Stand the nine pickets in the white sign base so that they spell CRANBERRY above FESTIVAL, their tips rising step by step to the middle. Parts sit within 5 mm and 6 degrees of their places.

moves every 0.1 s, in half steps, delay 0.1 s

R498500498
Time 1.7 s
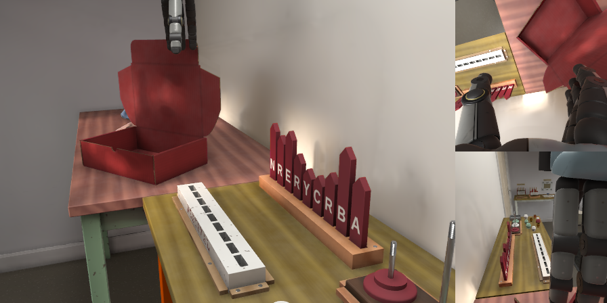C517 R467508524500600500496500600152t500408676i530590678m500590678r470590678e384372470

B500500496
R496500500 B501500487
B502500473
R500502496 B503500460
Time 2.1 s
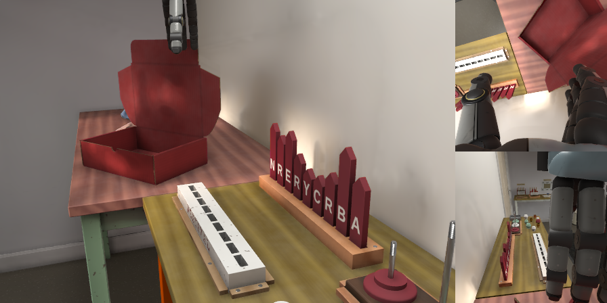C517 R469508519500600500499500600152t500408676i530590678m500590678r470590678e385372467

B503500448
B504500438
R498500498 B504500430
R498500496 B504500426
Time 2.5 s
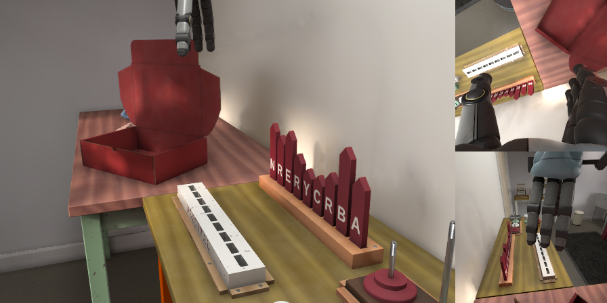C517 R479508490500600500516500599152t500408676i530590678m500590678r470590678e388372453

B504499424
B505499425
B505499428
B504499435
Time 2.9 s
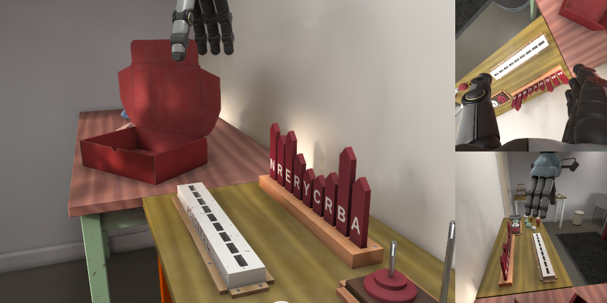C517 R485508451500600500536500593152t500408676i530590678m500590678r470590678e388372435

B504499443
B503499453
R498500504 B502499466
B501499480
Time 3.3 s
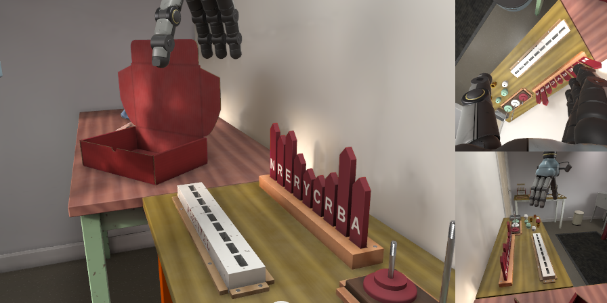C517 R484508426500600501549500587152t500408676i530590678m500590678r470590678e386372423

R497500506 B503499492
R497500506 B513499496
B528499496
B544499496
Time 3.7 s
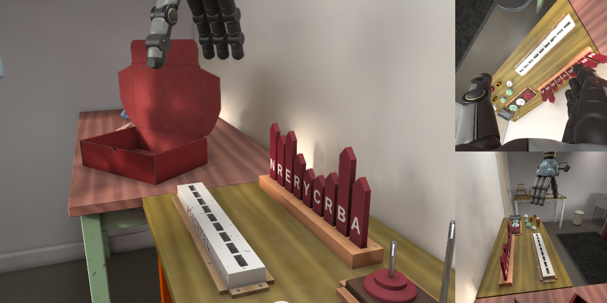C517 R487508419500600500551500586152t500408676i530590678m500590678r470590678e389372419

B554500498
B559500497
B557500495
B550500494
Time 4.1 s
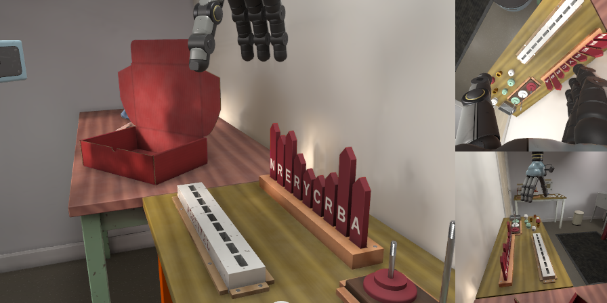C517 R506508406500600500552500585152t500408676i530590678m500590678r470590678e408372406

B538500496
R495500492 B521500498
hold
hold
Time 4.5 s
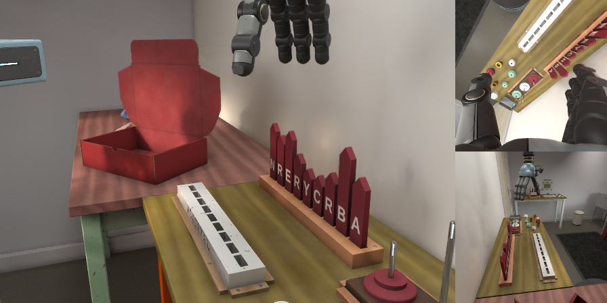C517 R516508397499600501553500585152t500408676i530590678m500590678r470590678e417372399

hold
hold
hold
hold
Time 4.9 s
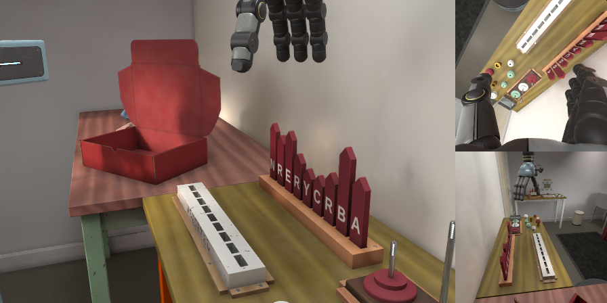C517 R515508402500600499553501585152t500408676i530590678m500590678r470590678e417373398

hold
hold
hold
hold
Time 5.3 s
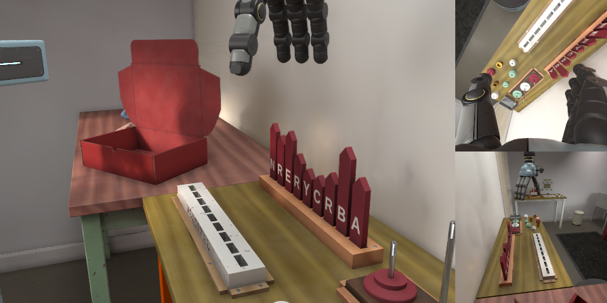C517 R515508396500600501553499585152t500408676i530590678m500590678r470590678e417373397

R497498508i500501500r500501500
Ri500507497r500507497
Ri500517491r500517491
R495500513i500524487r500524487
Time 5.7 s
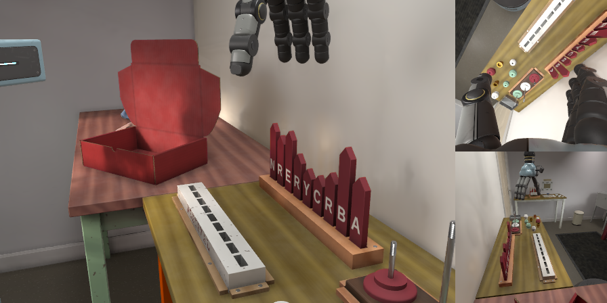C517 R515508397500600501553500585152t500408676i530596676m500590678r470596676e417372399

Ri500522487r500522487
Ri500518488r500518488
hold
Ri500506494r500506494
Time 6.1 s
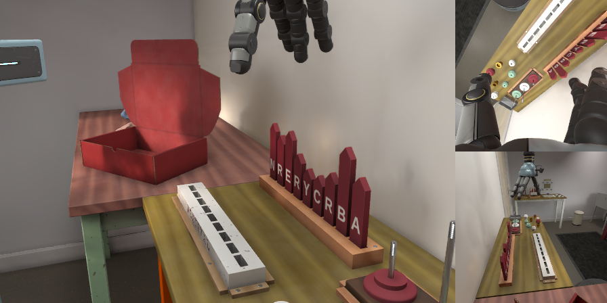C517 R515508399500600500553500585152t500407676i530620661m500590678r470620661e417372399

Ri500505496r500505496
Rt500502500m500498500
R498502484502496500500t500506500m500495500
R499506486502492500500t500509500m500492500
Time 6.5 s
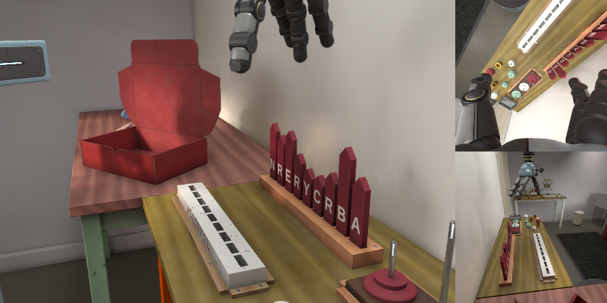C517 R515508399500600500552500585152t500410676i530625657m500588678r470625657e417373397

R502508498502486500500t500510500m500490500
R505510508500480500500t500510499m500489499
R507510513500472500500t500509499m500489499
R510512519500466500500t500507500m500490500
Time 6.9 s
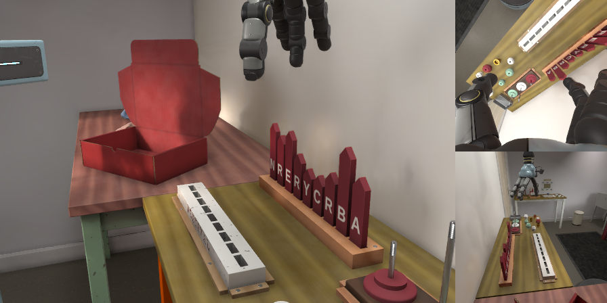C517 R517510398499600501540499592129t500422676i530625657m500574678r470625657e419375396

R510514519500462502500t500506500m500490500
R510518517500460502500t500506500m500489500
R512518515502460500500t500507500m500488500
R511516513502462500500t500508500m500488500
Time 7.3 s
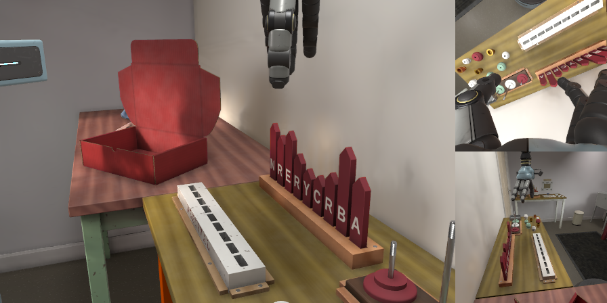C517 R519513401498600501514499599110t500429676i530625657m500562678r470625657e422378393

R511516513502462500500t500508499m500488500
R511518511502460502500t500509500m500488500
R511518509502460502500t500509500m500488500
R511518505502462500500t500509500m500488500
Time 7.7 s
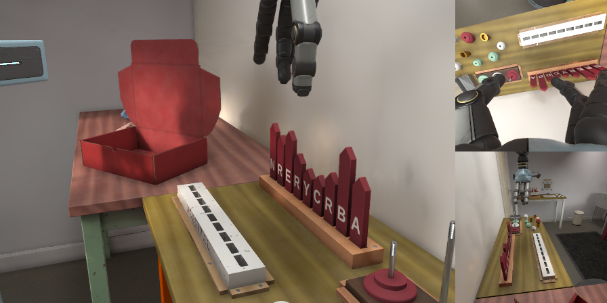C517 R522517405496600502486498599087t500437676i530625657m500548678r470625657e426382390

R511518505502462500500t500509500m500488500
R510518503502460500500t500510500m500488500
R513516505502460500500t500510500m500488500
R512518503502462502500t500510500m500488500
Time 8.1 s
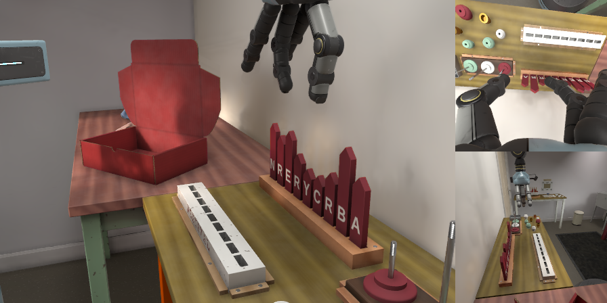C517 R525520407496600501459497591063t500448676i530625657m500534678r470625657e430387386

R511518507502462502500t500511500m500495500
R511518511502460502500t500511500m500495500
R512516515502460500500t500512500
R512516517502460500500t500512500
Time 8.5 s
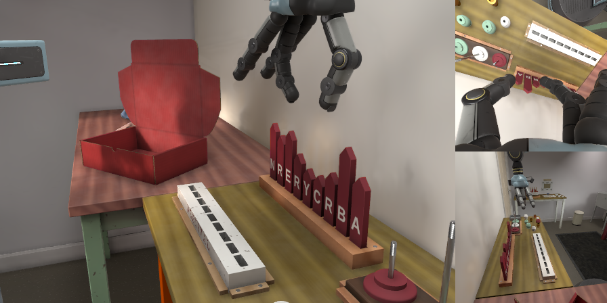C517 R528524408494600502435495576044t500459676i530625657m500527678r470625657e434392383

R512516517502462500500t500513500
R512518515500462500500t500504499i500499501m500493498r500499501
R512518515500460500500t500511496i500496504m500480493r500496504
R512516515502460500500t500502500i500499500m500501500r500499500
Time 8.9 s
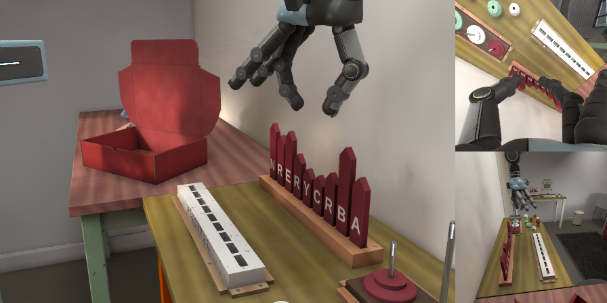C517 R531527411493600501417494555027t500469675i530624657m500519676r470624657e438396382

R511516513502460502500t500504499m500500501
R511516511502462500500t500500502i500503497m500512504r500503497
R511518513502462500500i500503497r500503497
R511518511500462500500t500500501i500503497m500505501r500503497
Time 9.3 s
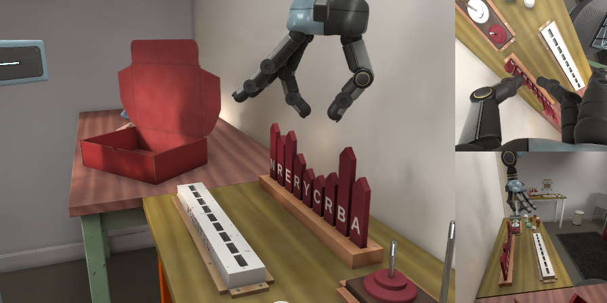C517 R534530414492600500405493530028t500472676i530620661m500524678r470620661e442402380

R511518511500460500500i500503497r500503497
R511516511502460500500i500503497r500503497
R511516509502460502500i500503497r500503497
R511516509502462502500
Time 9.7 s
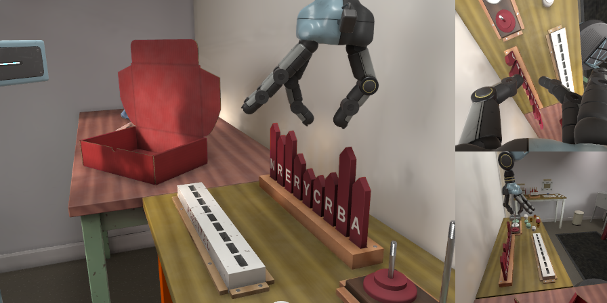C517 R537534416492600499400492502030t500472676i530618663m500525678r470618663e446407379

R511518507502462500500i500503497r500503497
R509516505502466500500
R506512503502470500500i500505496r500505496
R506510503502476500500
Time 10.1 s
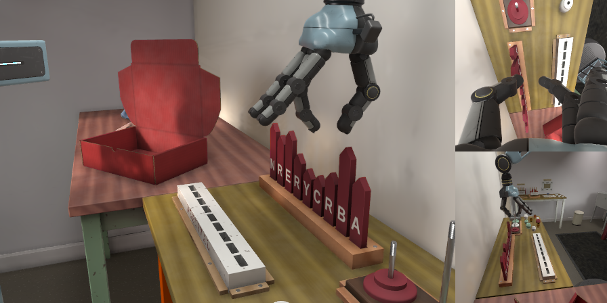C517 R540537419491600497403491478030t500472676i530616665m500525678r470616664e448412377

R502508500500484500500
R500504500500490500500i500505496r500505496
Ri500505496r500505496
R498502502
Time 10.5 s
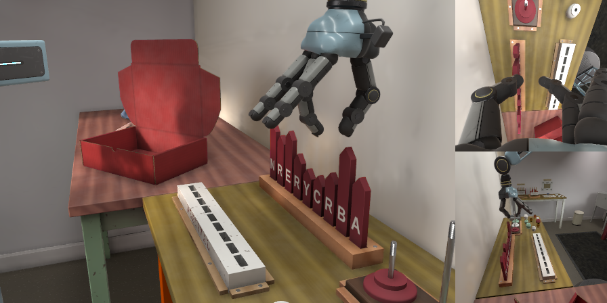C517 R541538419491600497405491470030t500472676i530622660m500525678r470622660e449414377

hold
hold
hold
hold
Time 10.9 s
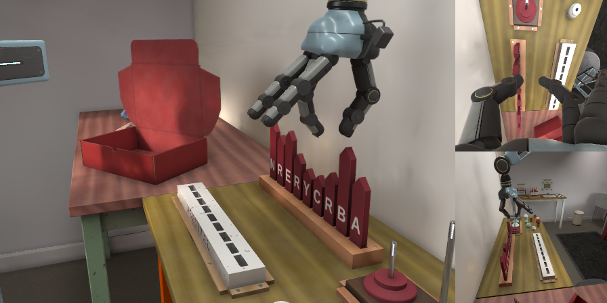C517 R541538419491600497405491470030t500472676i530625657m500525678r470625657e450414378

hold
R494498497
hold
hold
